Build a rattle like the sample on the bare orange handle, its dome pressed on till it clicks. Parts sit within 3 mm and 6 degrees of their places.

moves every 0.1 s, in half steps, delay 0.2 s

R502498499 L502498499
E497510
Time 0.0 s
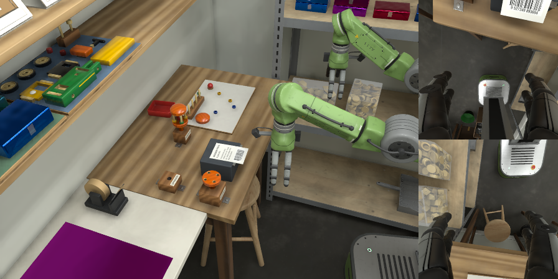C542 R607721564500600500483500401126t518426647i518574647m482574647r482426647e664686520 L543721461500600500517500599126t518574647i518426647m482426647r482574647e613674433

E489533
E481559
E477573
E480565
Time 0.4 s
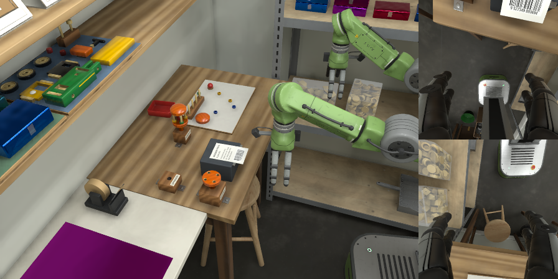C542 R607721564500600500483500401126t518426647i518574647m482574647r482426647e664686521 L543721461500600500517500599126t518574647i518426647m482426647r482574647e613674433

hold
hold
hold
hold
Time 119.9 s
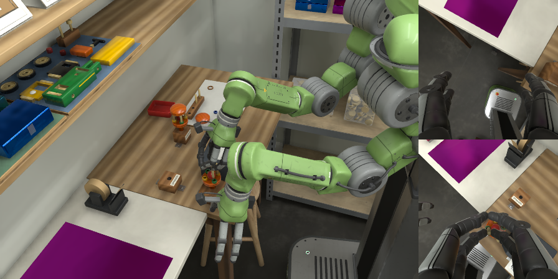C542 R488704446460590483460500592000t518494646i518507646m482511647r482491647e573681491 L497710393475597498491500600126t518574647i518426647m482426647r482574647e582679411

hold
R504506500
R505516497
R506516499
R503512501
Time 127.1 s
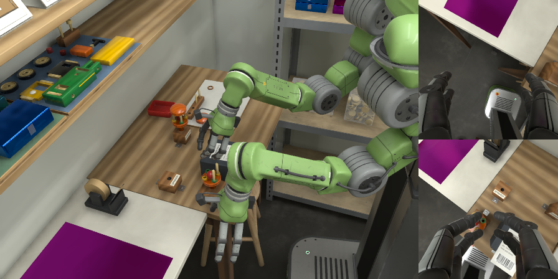C542 R486706470457590491480500598019t518482647i518517647m482518647r482482647e577684499 L497710393474597498491500600126t518574647i518426647m482426647r482574647e582679411

R494510602502528499500
R496512601502528499500
R494512602502526499500
R495512604500528500500
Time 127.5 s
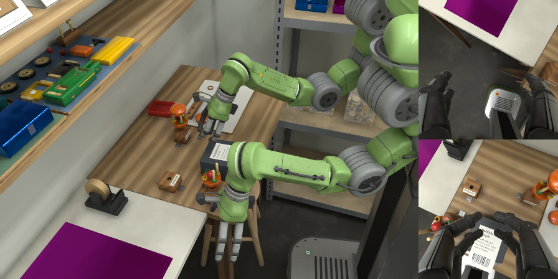C542 R485708490457590499498500600019t518482647i518517647m482518647r482482647e579686505 L497710393474597498491500600126t518574647i518426647m482426647r482574647e582679411

R495512604501528502500
R494512602503526501500
R494512602502528499500
R492510603502528499500
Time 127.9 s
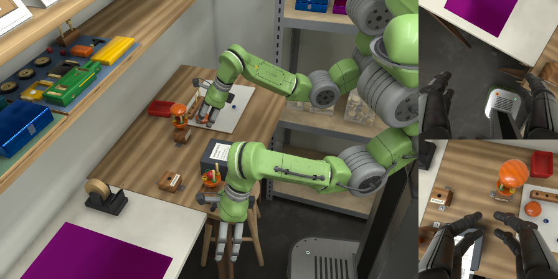C542 R483711516458590509521500598019t518482647i518517647m482518647r482482647e580687510 L497710393474597498491500600126t518574647i518426647m482426647r482574647e582679411

R490510602503528501500
R487514601502528499500
R482514599500528500500
R477516599501526502500
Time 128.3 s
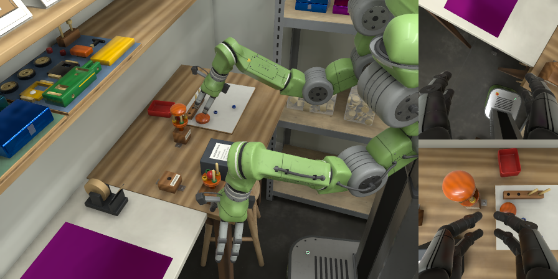C542 R480714539462591518542500591019t518482647i518517647m482518647r482482647e576686515 L497710393474597498491500600126t518574647i518426647m482426647r482574647e582679411

R472516597503526501500
R472516592503526501500
R471516586501526502500
R476514573501522502500
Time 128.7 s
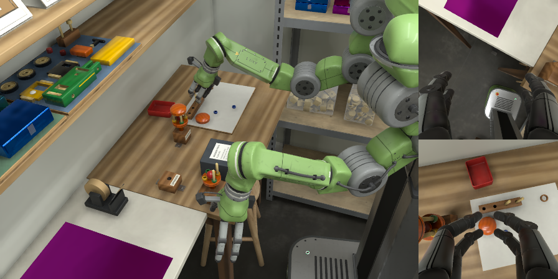C542 R475718558466591524557499582019t518482647i518517647m482518647r482482647e567684522 L497710393474597498491500600126t518574647i518426647m482426647r482574647e582679411

R480510562501518502500
R485506549501514502500
R489504534503510501500
R495502518502506499500
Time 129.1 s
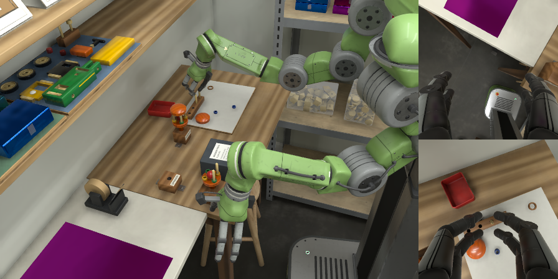C542 R470721574470591529569500572019t518482647i518517647m482518647r482482647e560681528 L497710393474597498491500600126t518574647i518426647m482426647r482574647e582679411

R498498505
R502498499501500502500
hold
hold
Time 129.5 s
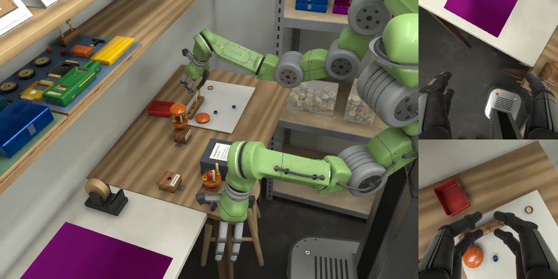C542 R469721575470591530570499571019t518482647i518517647m482518647r482482647e559680529 L497710393474597498491500600126t518574647i518426647m482426647r482574647e582679411

hold
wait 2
R501498497
hold
R501498497
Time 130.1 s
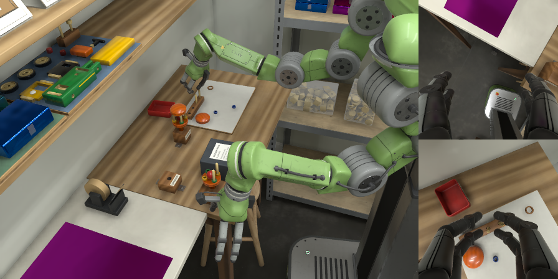C542 R469721575470590530570499571019t518482647i518517647m482518647r482482647e559680529 L497710393474597498491500600126t518574647i518426647m482426647r482574647e582679411

hold
hold
R504510498
R504522498
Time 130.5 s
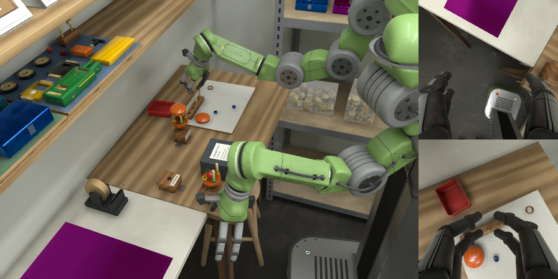C542 R469721575470590530570499571019t518482647i518517647m482518647r482482647e559680529 L497710393474597498491500600126t518574647i518426647m482426647r482574647e582679411

R504528498
R503528501498500501500
R504522500
R504514498
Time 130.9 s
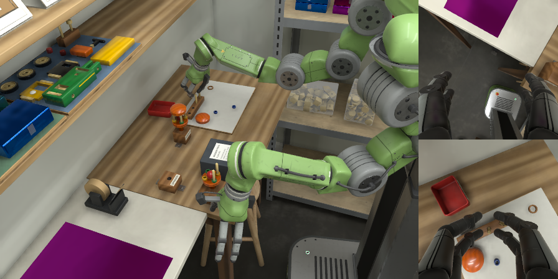C542 R469728575470591530570500571019t518482647i518517647m482518647r482482647e560682529 L497710393474597498491500600126t518574647i518426647m482426647r482574647e582679411

R504508498
R502502499
hold
hold
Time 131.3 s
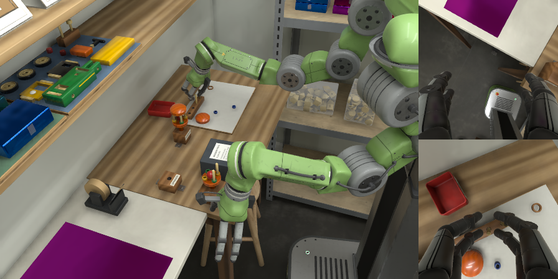C542 R469729575470591530570500571019t518482647i518517647m482518647r482482647e560682529 L497710393474597498491500600126t518574647i518426647m482426647r482574647e582679411

Rt500503500i500497500m500496500r500503500
Rt500505500i500495500m500494500r500506500
Rt500505500i500495500
Rt500505500i500495500m500494500r500506500
Rt500505500i500495500m500494500r500506500
Rt500505500i500495500m500494500r500506500
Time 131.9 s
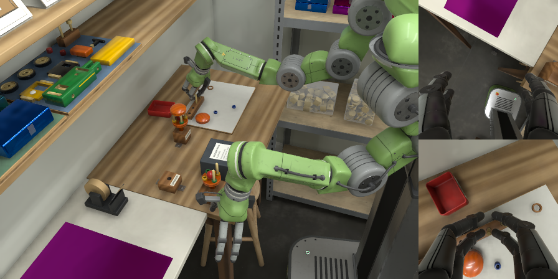C542 R469729575470591530570500571007t518489647i518512647m482512647r482489647e560682529 L497710393474597498491500600126t518574647i518426647m482426647r482574647e582679411

Rt500505500i500495500m500499499r500501499
Rt500505500i500495500
R502498499t500501499i500497498m500494497r500506497
R502492499t500504497i500493496m500488496r500512496
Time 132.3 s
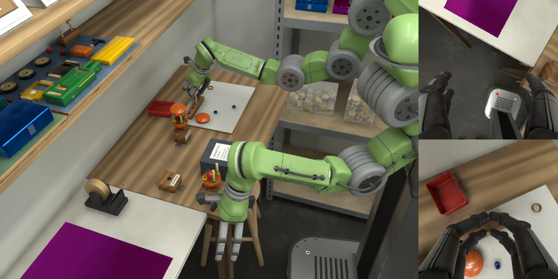C542 R469729575470591530570500571000t518494647i518508647m482511647r482489647e560682529 L497710393474597498491500600126t518574647i518426647m482426647r482574647e582679411

R502486499
R502482499t500502499i500497499m500492498r500508498
R502482499i500497499m500492497
R503480501
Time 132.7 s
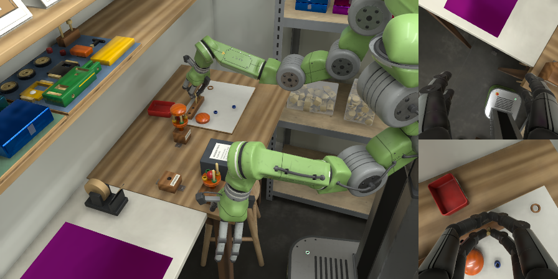C542 R469727575470591530570500571000t518494646i518507646m482510648r482490647e560682529 L497710393474597498491500600126t518574647i518426647m482426647r482574647e582679411

R504478498
R509472491
R517466485
R522466481
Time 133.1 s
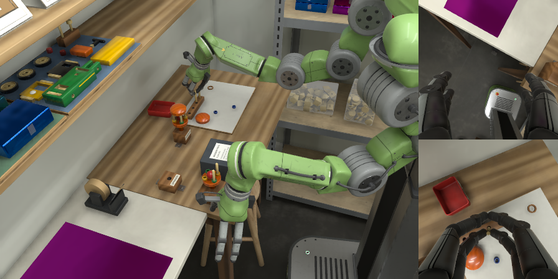C542 R470721574470591530570500571000t518493646i518507646m482510647r482490648e560681528 L497710393475597498491500600126t518574647i518426647m482426647r482574647e582679411

R523476478
R515488484
R506496495
hold
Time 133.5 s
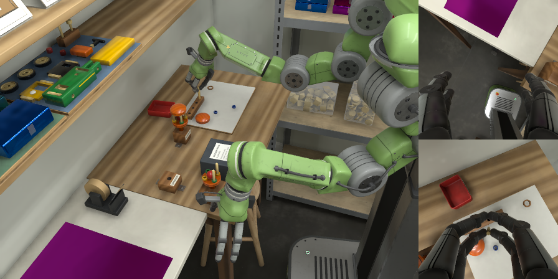C542 R474717570469590530570500571000t518493646i518507646m482510647r482490648e563682526 L497710393474597498491500600126t518574647i518426647m482426647r482574647e582679411

hold
hold
hold
R508492483500496500500
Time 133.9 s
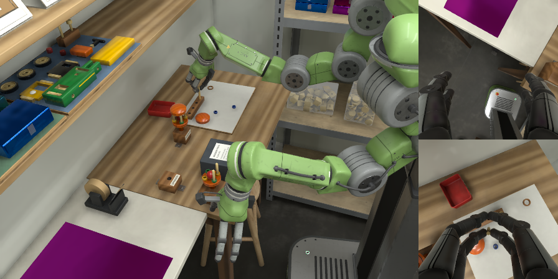C542 R474717570470591530570500571000t518493646i518507646m482510647r482490648e563682526 L497710393475597498491500600126t518574647i518426647m482426647r482574647e582679411

R512486464500490500500
R516480444500482500500
R519474427500476500500
R522472415500474500500
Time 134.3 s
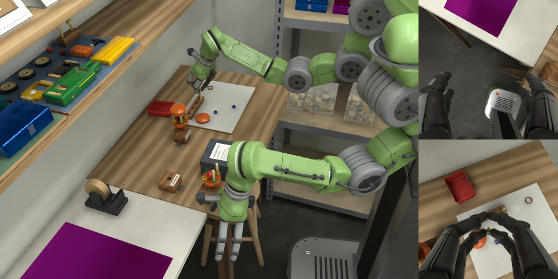C542 R476714561467590527563500578000t518493646i518507646m482510647r482490648e566683523 L497710393475597498491500600126t518574647i518426647m482426647r482574647e582679411

R523470408500472500500
R522470404500470500500
R518472401499470498500
R514474401499468498500
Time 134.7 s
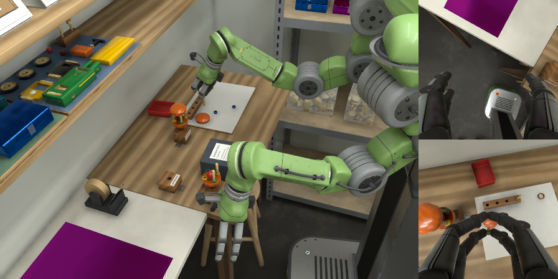C542 R480709543462590520547500588000t518493646i518507646m482510647r482490648e573684517 L497710393475597498491500600126t518574647i518426647m482426647r482574647e582679411

R511478400497468499500
R507480400498470501500
R506482398498470501500
R504480399497470499500
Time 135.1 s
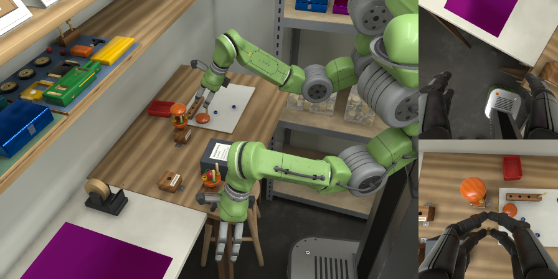C542 R482703518458590510523500597000t518493646i518507646m482510647r482490648e576683511 L497710393475597498491500600126t518574647i518426647m482426647r482574647e582679411

R504482399497470499500
R504482399498468501500
R505482401498468501500
R505482401498470501500
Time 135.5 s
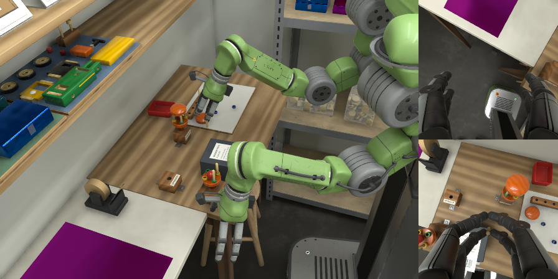C542 R482700498457590501502500600000t518493646i518507646m482510647r482490648e576682506 L497710393475597498491500600126t518574647i518426647m482426647r482574647e582679411

R504482399498470501500
R504480399498470501500
R505482401497470499500
R504486408498470501500
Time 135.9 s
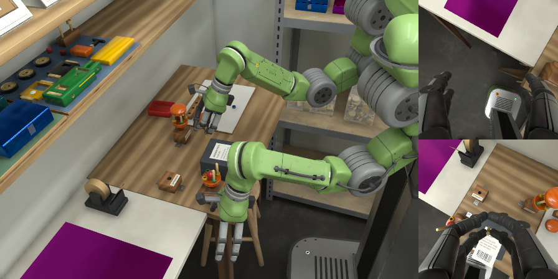C542 R483696472458590489477501597000t518493646i518507646m482510647r482490648e573679500 L497710393474597498491500600126t518574647i518426647m482426647r482574647e582679411

R504492419498474501500
R505516445498482501500
R503538472498490501500
R503542492
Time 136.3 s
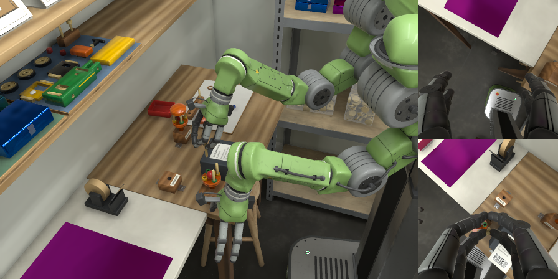C542 R483697456461590483461501592000t518493646i518507646m482510647r482490648e570677495 L497710393474597498491500600126t518574647i518426647m482426647r482574647e582679411

R503532501
R503518503
hold
hold
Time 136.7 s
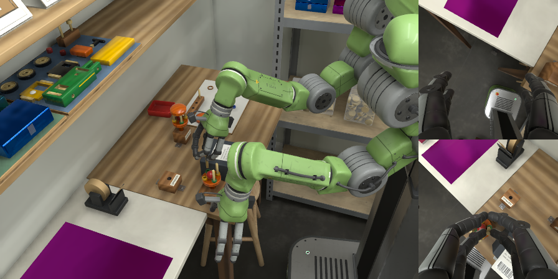C542 R483703456461590482460501592000t518493646i518507646m482510647r482490648e571681495 L497710393474597498491500600126t518574647i518426647m482426647r482574647e582679411

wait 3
R502498504
R503498505
hold
hold
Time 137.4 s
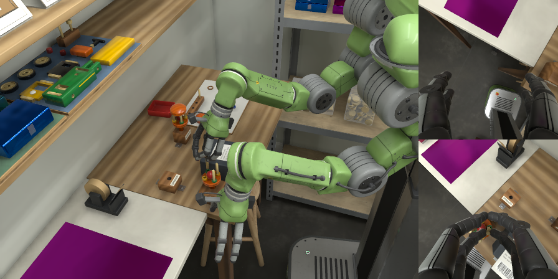C542 R483703456461590482460501592000t518493646i518507646m482510647r482490648e572681495 L497710393475597498491500600126t518574647i518426647m482426647r482574647e582679411

hold
R503508501
R504518500
R504518500
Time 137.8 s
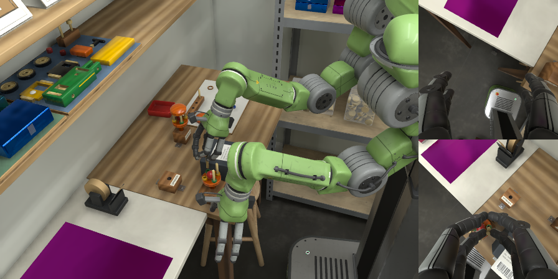C542 R483705456461590482460501592000t518493646i518507646m482510647r482490648e572681495 L497710393474597498491500600126t518574647i518426647m482426647r482574647e582679411

R503512501
R503510501
R503510501
R503510501
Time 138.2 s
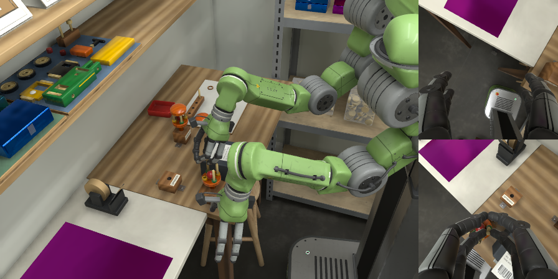C542 R484708456461590482460501592000t518493646i518507646m482510647r482490648e573683496 L497710393474597498491500600126t518574647i518426647m482426647r482574647e582679411

R503510501
R503512503
R503510503
R503506501
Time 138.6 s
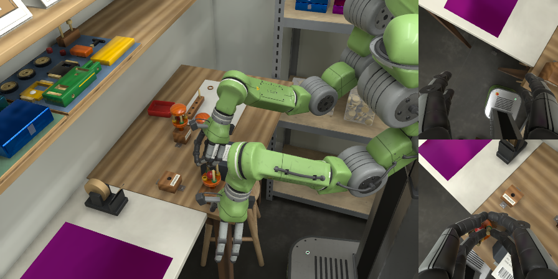C542 R484711456461590482460501592000t518493646i518507646m482510647r482490648e574684496 L497710393474597498491500600126t518574647i518426647m482426647r482574647e582679411

hold
hold
hold
hold
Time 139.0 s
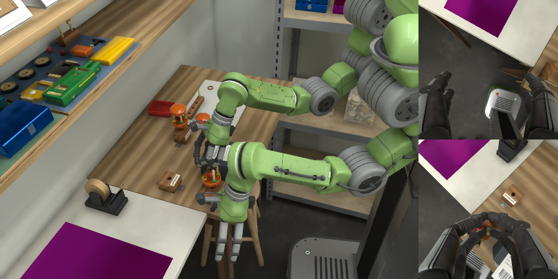C542 R484711456461590482460501592000t518493646i518507646m482510647r482490648e574684496 L497710393474597498491500600126t518574647i518426647m482426647r482574647e582679411

hold
hold
hold
Ri500497499
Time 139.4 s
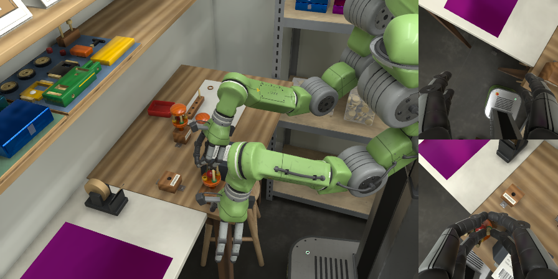C542 R484711456461590482460501592000t518493646i518507646m482510647r482490648e574684496 L497710393474597498491500600126t518574647i518426647m482426647r482574647e582679411

Rt500498500i500501500m500497498r500503498
Rt500493500i500507500m500503499r500497499
Rt500490500i500510500m500507499r500493499
Rt500491501i500510501m500508500r500492500
Rr500494500
Rm500503500
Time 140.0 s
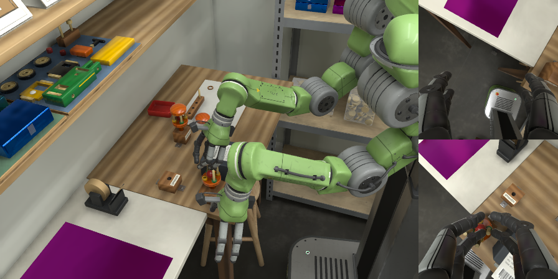C542 R484711456461590482460501592016t518483646i518516646m482516647r482484647e574684496 L497710393475597498491500600126t518574647i518426647m482426647r482574647e582679411

Ri500501500
R503494501
R503478501
R502464508
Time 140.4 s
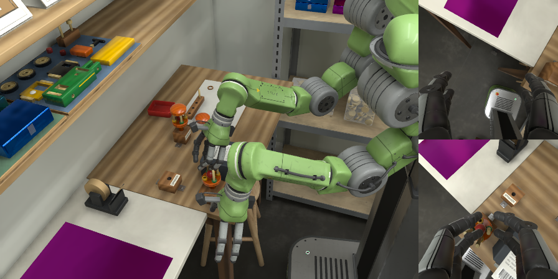C542 R484710456461590482460501592019t518482647i518517647m482518646r482482647e574684496 L497710393474597498491500600126t518574647i518426647m482426647r482574647e582679411

R502464532500506500500
R501476559500514500500
R500494581500518500500
R499506598500522500500
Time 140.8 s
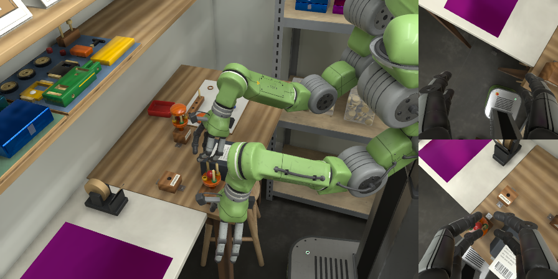C542 R483704465459590484466502594019t518482647i518517647m482518646r482482647e574682498 L497710393475597498491500600126t518574647i518426647m482426647r482574647e582679411

R499512604500522500500
R499514602502522499500
R498514600502524499500
R499514602502524499500
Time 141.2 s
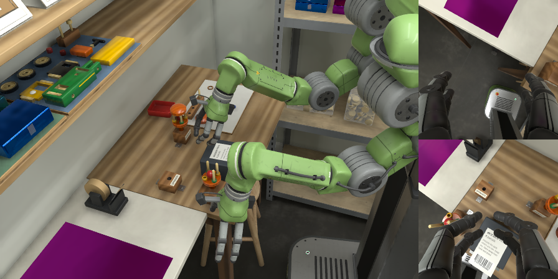C542 R483707487458590491483502598019t518482647i518517647m482518646r482482647e577685504 L497710393474597498491500600126t518574647i518426647m482426647r482574647e582679411

R500514599502522499500
R500514599503524501500
R500514599503524501500
R500514599502522499500
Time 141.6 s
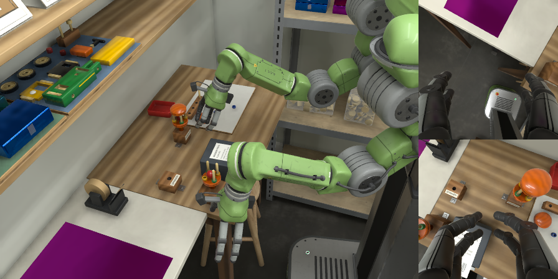C542 R482710507457590498498501600019t518482647i518517647m482518646r482482647e579686510 L497710393474597498491500600126t518574647i518426647m482426647r482574647e582679411

R498514600502522499500
R496514601502524499500
R493514600502524499500
R491514599503524501500
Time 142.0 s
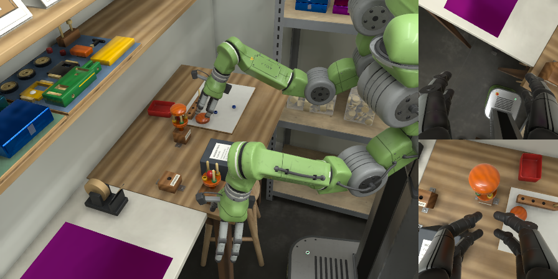C542 R481714532458591507518501598019t518482647i518517647m482518646r482482647e578687515 L497710393474597498491500600126t518574647i518426647m482426647r482574647e582679411

R486514599501522502500
R484514598500522500500
R484514598502524499500
R482514594503522501500
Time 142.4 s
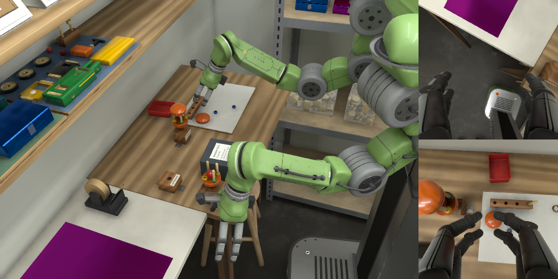C542 R478717554460591514534501594019t518482647i518517647m482518646r482482647e573686521 L497710393474597498491500600126t518574647i518426647m482426647r482574647e582679411

R482514590501520502500
R483512583501520502500
R486510570503518501500
R488506556503514501500
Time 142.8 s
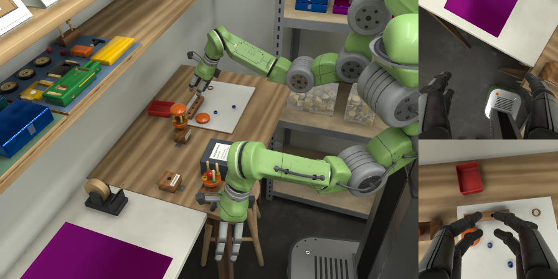C542 R474721574463591520548501587019t518482647i518517647m482518646r482482647e566683529 L497710393474597498491500600126t518574647i518426647m482426647r482574647e582679411

R492504541501510502500
R496502528500506500500
R500500513
R502498504501502502500
